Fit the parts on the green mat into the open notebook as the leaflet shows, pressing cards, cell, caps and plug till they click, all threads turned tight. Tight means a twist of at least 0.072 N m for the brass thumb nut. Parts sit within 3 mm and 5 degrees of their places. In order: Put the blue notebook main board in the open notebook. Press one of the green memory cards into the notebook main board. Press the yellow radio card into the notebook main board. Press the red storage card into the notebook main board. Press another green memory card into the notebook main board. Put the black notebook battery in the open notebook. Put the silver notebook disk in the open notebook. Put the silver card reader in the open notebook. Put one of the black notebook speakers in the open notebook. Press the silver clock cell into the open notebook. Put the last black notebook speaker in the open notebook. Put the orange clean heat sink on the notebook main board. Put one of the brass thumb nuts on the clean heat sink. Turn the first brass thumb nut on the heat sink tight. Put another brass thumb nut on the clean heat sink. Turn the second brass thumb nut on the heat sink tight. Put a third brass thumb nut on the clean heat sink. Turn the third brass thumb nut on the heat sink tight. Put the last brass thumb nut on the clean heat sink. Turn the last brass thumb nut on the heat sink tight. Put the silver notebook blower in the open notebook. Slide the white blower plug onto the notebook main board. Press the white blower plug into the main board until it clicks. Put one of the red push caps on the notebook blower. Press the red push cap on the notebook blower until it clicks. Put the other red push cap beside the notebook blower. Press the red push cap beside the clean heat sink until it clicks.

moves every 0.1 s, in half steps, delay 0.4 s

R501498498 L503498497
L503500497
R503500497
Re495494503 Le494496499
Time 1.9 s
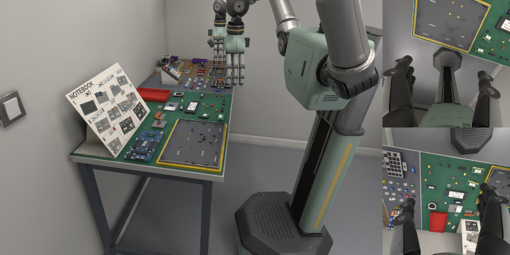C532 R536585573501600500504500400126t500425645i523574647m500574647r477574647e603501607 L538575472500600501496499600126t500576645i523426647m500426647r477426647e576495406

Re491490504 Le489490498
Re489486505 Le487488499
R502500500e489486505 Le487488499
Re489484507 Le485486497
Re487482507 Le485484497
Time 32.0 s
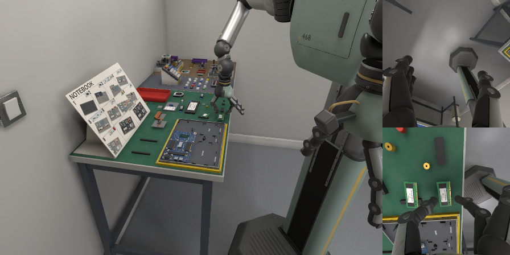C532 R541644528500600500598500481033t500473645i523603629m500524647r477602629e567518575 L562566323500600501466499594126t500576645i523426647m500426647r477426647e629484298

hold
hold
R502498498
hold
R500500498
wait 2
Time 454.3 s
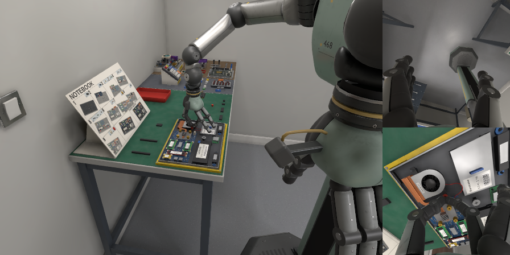C532 R503643491499600499588500452000t500490645i523596634m500503644r477597635e549532534 L544566304500600501484499599126t500576645i523426647m500426647r477426647e605484268

R499484503t500498500i500508494m500506502
R503480501i500507494m500506501r500507493
R506484499i500503497r500508493
Ri500504496m500502500
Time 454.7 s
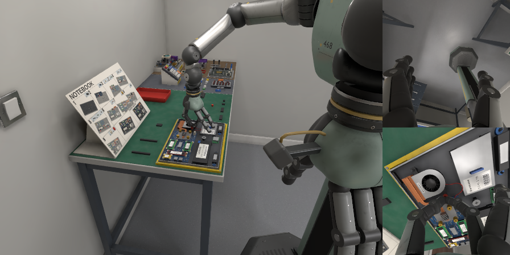C532 R502642491500600499588500452000t500490645i523595635m500505646r477596635e549532534 L543566304500600501484499599126t500576645i523426647m500426647r477426647e605484268

Ri500504496r500504496
Rr500502498
hold
Rr500503497
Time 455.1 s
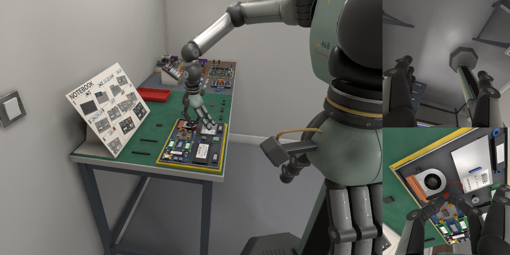C532 R502639491500600499588500452004t500488645i523599633m500510647r477601631e550531535 L544565304500600501484499599126t500576645i523426647m500426647r477426647e606484268

hold
R503498501i500504496
hold
hold
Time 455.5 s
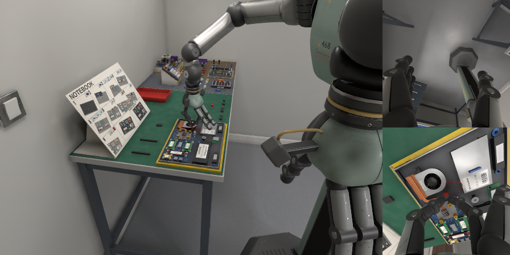C532 R502639491500600499588500452004t500488645i523598633m500510646r477600631e550531535 L543566304500600501484499599126t500576645i523426647m500426647r477426647e606484268

R500500500
Ri500504496
hold
hold
Ri500506494
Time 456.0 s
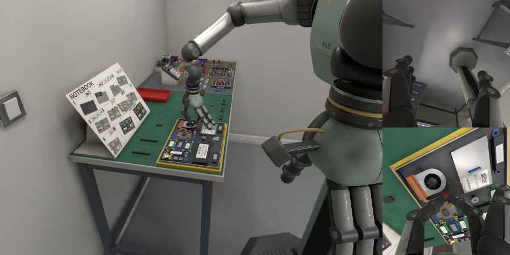C532 R502639491500600499588500452004t500488645i523598633m500510646r477600631e550531535 L544566304500600501484499599126t500576645i523426647m500426647r477426647e606484268

hold
hold
Ri500504496
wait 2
R503474501
R505452509t500498500m500502500
R519460540500496500500t500494500i500504496m500506500
R535480574500490500500t500492500m500508500
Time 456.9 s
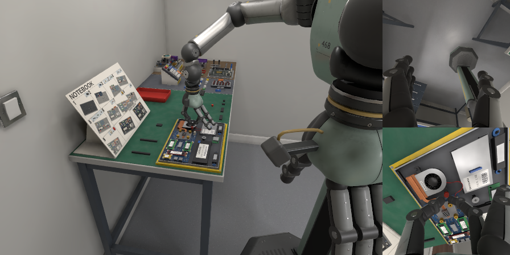C532 R502640491500600499588500452004t500488645i523599633m500510646r477600631e550531535 L544566304500600501484499599126t500576645i523426647m500426647r477426647e606484268

R542492594500488500500
R542498598500488500500
R542500598500486500500i500504496
R542498598500486500500
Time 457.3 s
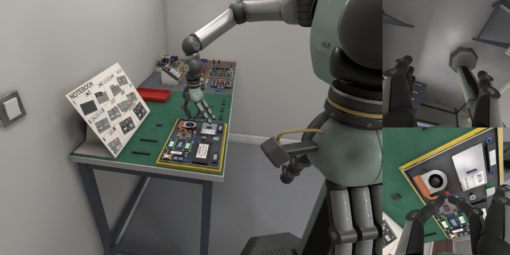C532 R505632497500600499589500454010t500486645i523598633m500513646r477600631e558526540 L543566304500600501484499599126t500576645i523426647m500426647r477426647e606484268

R542498598500488500500
R543498595502488499500
R542498598500488500500i500504496
R542498598500488500500
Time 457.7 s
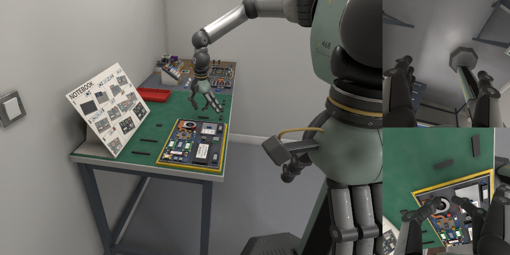C532 R513632519500600499593500463020t500480645i523598633m500518646r477600631e573522547 L544565305500600501484499599126t500576645i523426647m500426647r477426647e606484268

R543498595500488500500
R541500592501488502500
R532512574501490502500i500504496
R523526554500492500500
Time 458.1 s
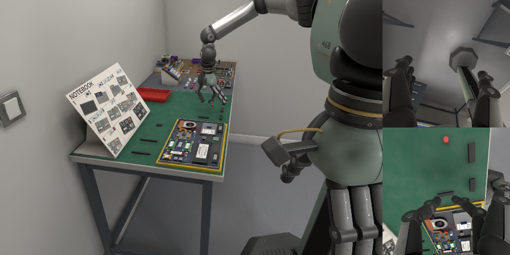C532 R522632541500600499596500472020t500480645i523598633m500518646r477600631e585518550 L544566304500600501484499599126t500576645i523426647m500426647r477426647e605484268

R514538531
R506546510
R504546502503500501500
R503542498i500504496
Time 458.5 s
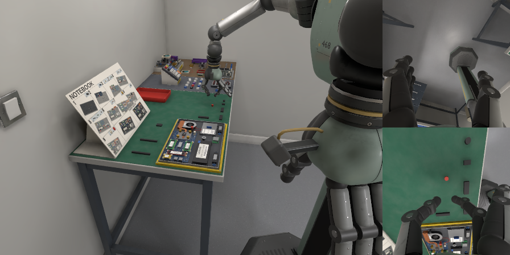C532 R530634559500600499598500480020t500480645i523598634m500518646r477600631e588517551 L544565305500600501484499599126t500576645i523426647m500426647r477426647e605484268

R502524499
hold
hold
Ri500504497
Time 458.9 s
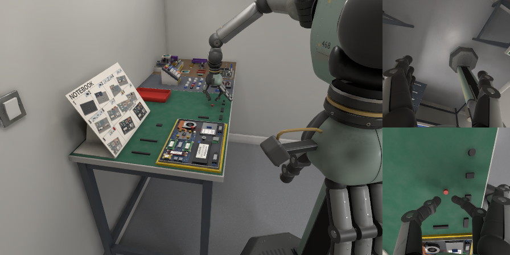C532 R531644562500600499598500482020t500480645i523597634m500518646r477600631e583520550 L543566305500600501484499599126t500576645i523426647m500426647r477426647e605484268

hold
hold
R501496497i500504496
hold
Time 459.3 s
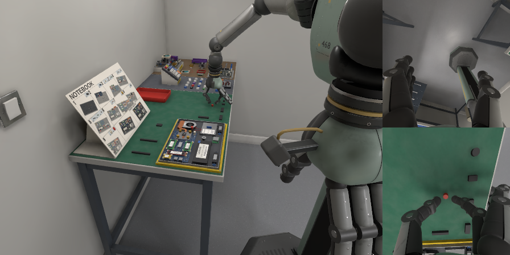C532 R531647562500600499598500481020t500480645i523597634m500518646r477600631e583521550 L544566305500600501484499599126t500576645i523426647m500426647r477426647e605484268

Ri500504497
R503498498
hold
Ri500501499
